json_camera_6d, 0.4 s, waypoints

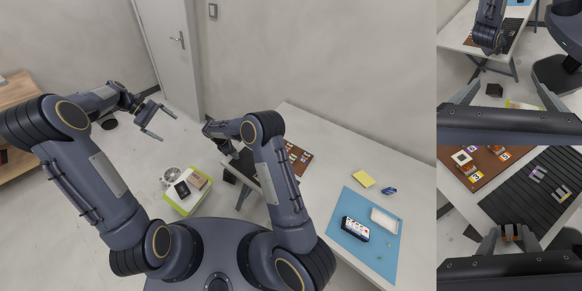R 94 45 799, 57 54 63, 12 70 -70, 47. L -222 -78 640, 73 52 45, -39 85 -34, 110. Camera 689, 0 -62 -79
{"right": {"position": [0.094, 0.045, 0.799], "rotation": [0.815, -0.473, -0.336, 0.116, 0.700, -0.705], "gripper": 0.047}, "left": {"position": [-0.222, -0.078, 0.640], "rotation": [0.562, -0.073, -0.824, -0.394, 0.853, -0.344], "gripper": 0.110}}

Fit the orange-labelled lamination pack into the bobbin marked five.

{"right": {"position": [0.110, 0.029, 0.780], "rotation": [0.893, -0.336, -0.300, 0.049, 0.734, -0.677], "gripper": 0.037}, "left": {"position": [-0.222, -0.078, 0.640], "rotation": [0.562, -0.072, -0.824, -0.394, 0.853, -0.343], "gripper": 0.110}}
